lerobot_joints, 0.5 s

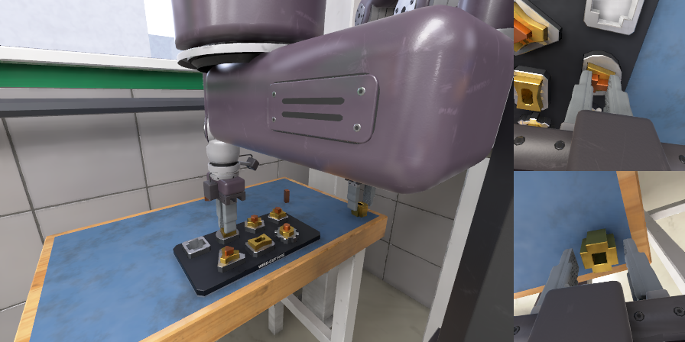R joints 34 28 80 87 0 -15 -26, 206 -289 837, 0 0 -100, -15 -99 0, 54. L joints -20 27 76 75 -13 1 123, 307 98 851, 1 0 -100, 100 1 1, 18. Torso joints 851. Base. Camera -139 320 1134, 78 -55 -29, -57 -82 -1
{"right_j1.pos": 34.5, "right_j2.pos": 28.1, "right_j3.pos": 80.5, "right_j4.pos": 86.7, "right_j5.pos": 0.3, "right_j6.pos": -15.2, "right_j7.pos": -26.4, "right_grip.pos": 57, "left_j1.pos": -20.2, "left_j2.pos": 27.5, "left_j3.pos": 75.9, "left_j4.pos": 75.4, "left_j5.pos": -12.9, "left_j6.pos": 0.8, "left_j7.pos": 123.5, "left_grip.pos": 19, "t1.pos": 850.9, "forward.pos": 0.0, "left.pos": 0.0, "turn_left.pos": 0.0}

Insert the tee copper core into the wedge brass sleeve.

{"right_j1.pos": 34.5, "right_j2.pos": 28.0, "right_j3.pos": 80.4, "right_j4.pos": 86.8, "right_j5.pos": 0.2, "right_j6.pos": -15.0, "right_j7.pos": -26.4, "right_grip.pos": 3, "left_j1.pos": -20.1, "left_j2.pos": 27.8, "left_j3.pos": 75.6, "left_j4.pos": 75.3, "left_j5.pos": -12.9, "left_j6.pos": 0.8, "left_j7.pos": 123.4, "left_grip.pos": 33, "t1.pos": 850.8, "forward.pos": 0.1, "left.pos": 0.1, "turn_left.pos": 0.0}
